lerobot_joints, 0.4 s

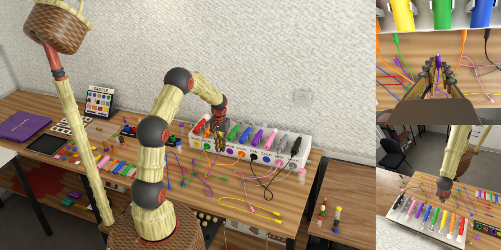R joints 1 23 32 81 0 45 -2, 644 -7 127, -2 0 -100, 1 -100 0, 12. Torso joints 246. Base. Camera -702 -671 1319, 70 44 -57, 46 -88 -11
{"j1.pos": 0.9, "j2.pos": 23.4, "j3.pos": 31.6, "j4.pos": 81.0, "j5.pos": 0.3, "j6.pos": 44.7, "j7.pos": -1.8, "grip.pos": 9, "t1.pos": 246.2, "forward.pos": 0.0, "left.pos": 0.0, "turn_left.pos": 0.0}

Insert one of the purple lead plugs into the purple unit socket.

{"j1.pos": 1.7, "j2.pos": 32.0, "j3.pos": 32.1, "j4.pos": 74.9, "j5.pos": 0.1, "j6.pos": 41.4, "j7.pos": -3.6, "grip.pos": 0, "t1.pos": 246.3, "forward.pos": 0.0, "left.pos": 0.0, "turn_left.pos": 0.0}
